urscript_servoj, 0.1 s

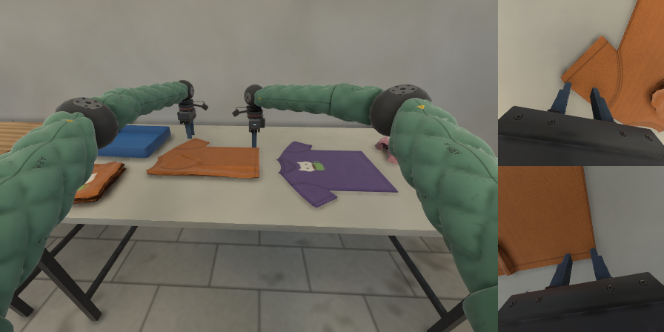R joints 102 17 -107 62 -73 84 -44, 989 -60 41, -3 0 -100, 100 -7 -3, 35. L joints 100 15 -115 33 114 -87 -79, 1096 250 42, -2 0 -100, -100 7 2, 37. Torso joints 462. Base. Camera 157 -3 442, 84 -3 -53, -4 -100 0
servoj([1.7766, 0.3012, -1.8702, 1.0863, -1.2765, 1.4655, -0.7614]) # right
rq_move(174) # right
servoj([1.7389, 0.2601, -2.0046, 0.5797, 1.9867, -1.5117, -1.3727]) # left
rq_move(169) # left
set_torso([0.462])
set_base([0.000, 0.000, 0.0000])

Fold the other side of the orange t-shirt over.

servoj([1.7751, 0.2998, -1.8729, 1.0850, -1.2913, 1.4484, -0.7605]) # right
servoj([1.7339, 0.2593, -2.0015, 0.5774, 1.9785, -1.4884, -1.3736]) # left
set_base([0.000, 0.000, -0.0001])
